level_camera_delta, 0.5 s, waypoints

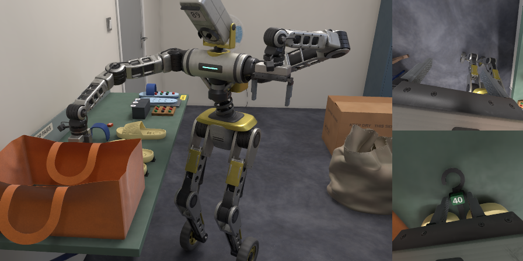R -466 667 1293, 0 100 0, 11 0 99, 42. L 257 363 1161, 0 100 0, -85 0 53, 110. Base. Camera 1486, 0 38 92, 100 0 0

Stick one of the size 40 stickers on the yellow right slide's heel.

R500478501500500500504 L500500500 B500500500
